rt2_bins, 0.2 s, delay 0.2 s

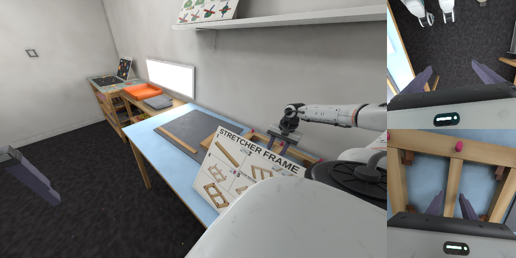R 176 -709 843, 0 0 -100, 100 -4 0, 49. L 426 113 1088, 0 0 -100, 0 100 0, 128. Base. Head -45 35. Camera 132 -62 1350, 58 -58 -57, -71 -71 0

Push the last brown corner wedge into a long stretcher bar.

0 128 128 124 128 128 128 157 128 128 128 128 128 128 0 128 128 128 128 128
